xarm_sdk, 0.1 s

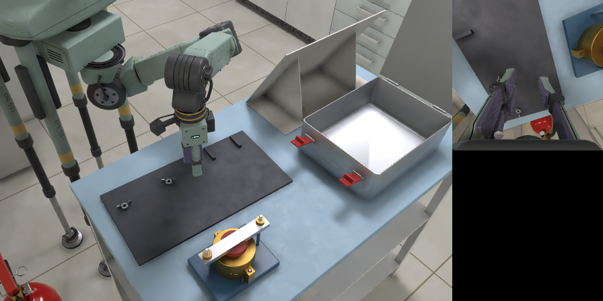R 637 -144 170, 1 0 -100, 72 -70 1, 34. Base. Camera 1025 -643 862, -36 59 -72, 85 53 1
arm.set_servo_cartesian([637.5, -143.6, 169.6, 179.5, -0.7, 45.7])
arm.set_gripper_position(241)
base.move(0.0, 0.0, 0.0)

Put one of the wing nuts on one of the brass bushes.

arm.set_servo_cartesian([588.3, -136.6, 151.6, 180.1, -0.3, 43.2])
